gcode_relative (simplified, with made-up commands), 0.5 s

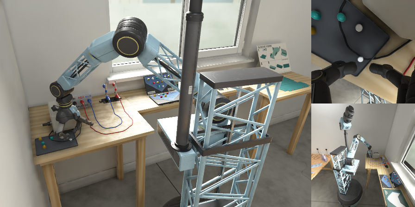R 336 657 39, 3 -2 -100, 67 -74 4, 25, tips 0 -25 158, 30 123 159, 0 23 160, -30 122 159. Base. Camera -785 579 773, 84 -29 -46, -31 -95 3

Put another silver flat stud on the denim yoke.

G91 G1 X-0.9 Y2.6 Z-6.3 A-0.4 B0.1 C-0.1 S24.2
M100 (thumb) 0.0 1.8 0.1
M100 (middle) 0.0 -1.6 0.0
